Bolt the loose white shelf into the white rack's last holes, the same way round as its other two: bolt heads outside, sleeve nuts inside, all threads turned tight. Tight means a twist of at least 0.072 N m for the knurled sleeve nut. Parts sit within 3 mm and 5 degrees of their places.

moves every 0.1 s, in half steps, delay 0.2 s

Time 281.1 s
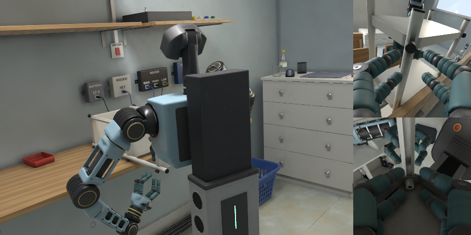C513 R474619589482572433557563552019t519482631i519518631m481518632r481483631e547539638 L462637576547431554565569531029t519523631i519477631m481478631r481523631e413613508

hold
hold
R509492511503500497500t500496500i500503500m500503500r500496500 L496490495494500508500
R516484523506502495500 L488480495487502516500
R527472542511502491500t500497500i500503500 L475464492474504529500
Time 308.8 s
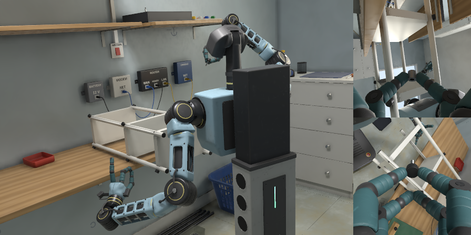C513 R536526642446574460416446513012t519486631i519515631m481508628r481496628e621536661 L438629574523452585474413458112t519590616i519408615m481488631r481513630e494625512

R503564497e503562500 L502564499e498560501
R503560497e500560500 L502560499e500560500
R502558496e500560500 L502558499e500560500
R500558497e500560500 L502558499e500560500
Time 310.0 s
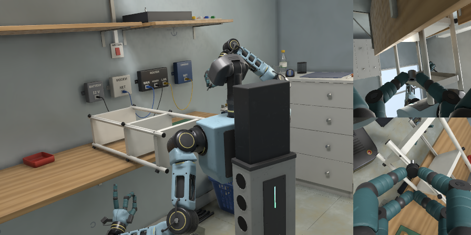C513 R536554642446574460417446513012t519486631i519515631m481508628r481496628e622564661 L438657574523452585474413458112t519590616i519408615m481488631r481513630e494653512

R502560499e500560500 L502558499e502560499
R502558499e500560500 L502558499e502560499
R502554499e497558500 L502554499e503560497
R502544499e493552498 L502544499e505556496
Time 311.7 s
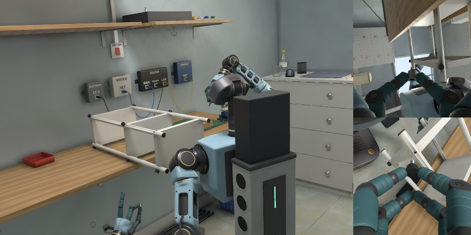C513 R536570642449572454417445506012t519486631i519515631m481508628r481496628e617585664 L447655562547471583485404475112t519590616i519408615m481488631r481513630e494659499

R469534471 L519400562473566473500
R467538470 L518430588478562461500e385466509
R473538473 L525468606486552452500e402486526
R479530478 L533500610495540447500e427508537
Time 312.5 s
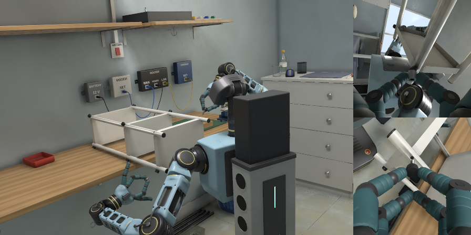C513 R528579636446574460416446512012t519486631i519515631m481508628r481496628e616587665 L456641583572457554446416504112t519590616i519408615m481488631r481513630e471653501

L593556613530476452500
L608540616535472461500
L622518614537472470500
L630498611538474480500e595562588
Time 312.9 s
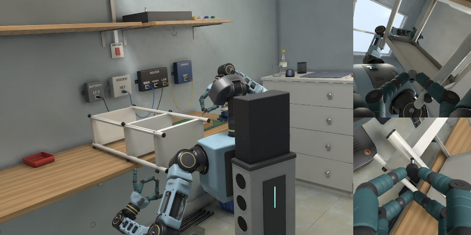C513 R528579635446574460417446512012t519486631i519515631m481508628r481496628e616587665 L466648598555434551427432490112t519590616i519408615m481488631r481513630e482667511

L633480603537478488500
L627464592533480496500
L600444568527480501500
L564426540521482503500
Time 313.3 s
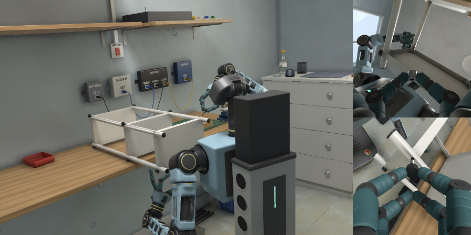C513 R528579635446574460417446512012t519486631i519515631m481508628r481496628e616587665 L485648614540419542423446468112t519590616i519408615m481488631r481513630e496676525

L523408512515482506500
L495394491511482507500
L478388479508482506500
L471384474507482505500
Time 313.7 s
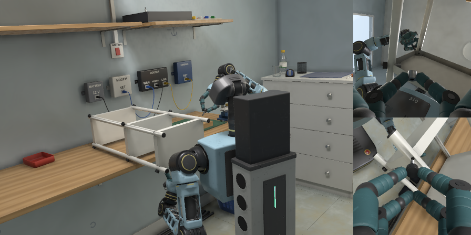C513 R528579635446574460417446512012t519486631i519515631m481508628r481496628e616587665 L494635620537414536428449453112t519590616i519408615m481488631r481513630e502677529

L473386476508484504500
L479390478513486503500
L495402488517492502500
L513414500523496499500
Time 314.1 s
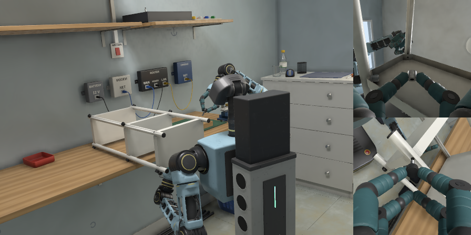C513 R528579635446574460417446512012t519486631i519515631m481508628r481496628e616587665 L490618617537414536434449445112t519590616i519408615m481488631r481513630e501677528

L527426511526502497500
L538434518529504497500
L543438521530508499500
L549442522527508504500
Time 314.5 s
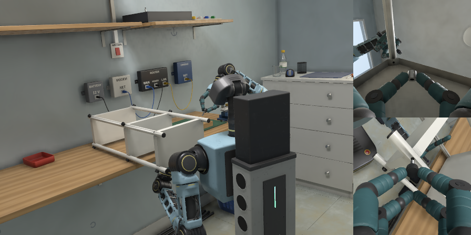C513 R528579635446574460417446512012t519486631i519515631m481508628r481496628e616587665 L492606617536411527434455439112t519590616i519408615m481488631r481513630e501679537

L551452521520512515500
L552462519509514526500
L552474517496516542500
L552484517485516554500
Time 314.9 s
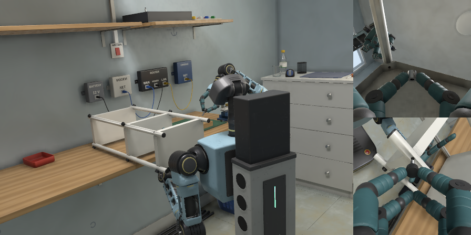C513 R529579636446574460417446512012t519486631i519515631m481508628r481496628e616587665 L501597621541410512432461438112t519590616i519408615m481488631r481513630e499680549

L545490514482516556500
L536494509482512548500
L524498504488508533500
hold
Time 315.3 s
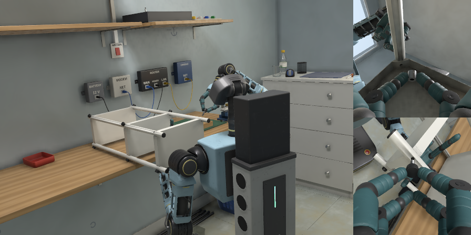C513 R528579635446574460417446512012t519486631i519515631m481508628r481496628e616587665 L509595623565425513441439447112t519590616i519408615m481488631r481513630e483679553

hold
hold
hold
L500498500
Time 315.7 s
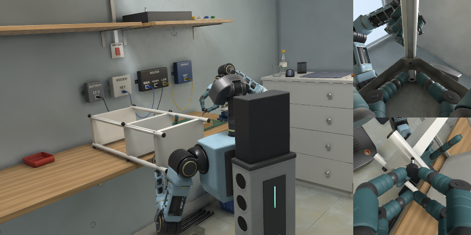C513 R528579635446574460417446512012t519486631i519515631m481508628r481496628e616587665 L511596623571431514445433450112t519590616i519408615m481488631r481513630e478677553

hold
hold
R500498497
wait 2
R497500497502502499500 L504498499
L507494499
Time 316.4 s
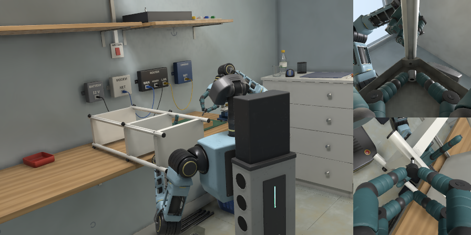C513 R528579635446574460417446512012t519486631i519515631m481508628r481496628e616587665 L511595624571431514445433450112t519590616i519408615m481488631r481513630e478677554

R496502495 L510492500
R498502494 L511490501
R498504494 L510492500
R498504494 L510492500498502501500
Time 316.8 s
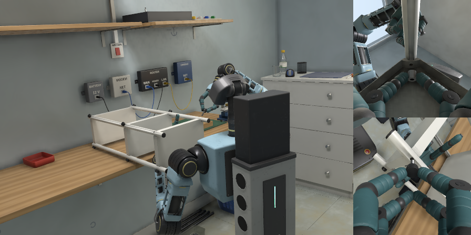C513 R528579635446575461416447513012t519486631i519515631m481508628r481496628e616586665 L512594624571431514445433450112t519590616i519408615m481488631r481513630e478677554

hold
Ri500484494r500506497
L502498499500500500500
hold
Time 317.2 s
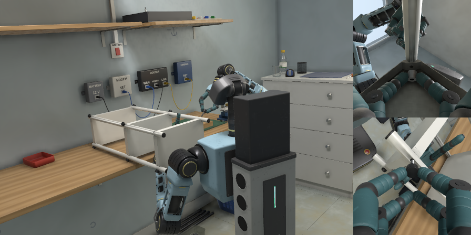C513 R527580635446575461416447513012t519487631i519515631m481508628r481496628e616586665 L513594624571431514445433451112t519590616i519408615m481488631r481513630e477677555

hold
R500500497
R500502497
R499504496
R496506495
R495508494
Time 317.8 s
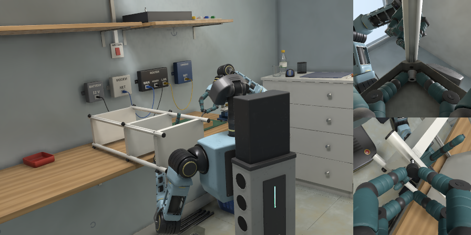C513 R527580634446575461416447513012t519487631i519515631m481508628r481496628e616587665 L513594624571431514445433450112t519590616i519408615m481488631r481513630e478677555

R494508492m500494498
hold
hold
hold
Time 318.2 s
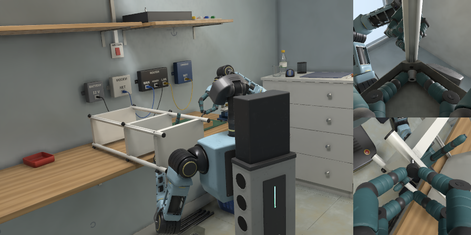C513 R527581634446575461416447513012t519487631i519515631m481508628r481496628e615587665 L513594624571431514445433450112t519590616i519408615m481488631r481513630e478677555

Ri500485494m500495497r500505497
Rt500509496
hold
Rt500510496i500483493m500493497r500506497
R499504496t500512495i500480492m500490496r500509496
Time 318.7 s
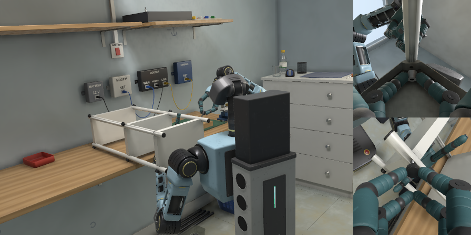C513 R526582634446575461416447513012t519487631i519515631m481508628r481495628e615587665 L513594624571431514445433450112t519590616i519408615m481488631r481513630e478677555

R496506493t500513495i500479491m500489495r500510495
R492510491
R491512489
R491512489
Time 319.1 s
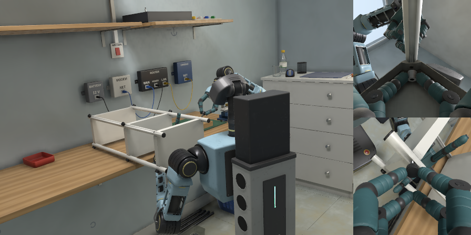C513 R526582633446575461416447513012t519487631i519515631m481507628r481496628e615587665 L513594624571431514445433450112t519590616i519408615m481488631r481513630e478677555

R492512491
R492510491
R494508492
R495506494
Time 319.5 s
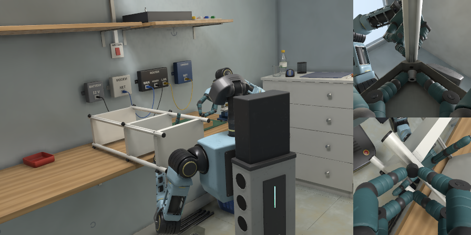C513 R524584632446575461416447513012t519487631i519515631m481507628r481496628e615588665 L513594624571431514445433450112t519590616i519408615m481488631r481513630e478677555

hold
hold
hold
hold
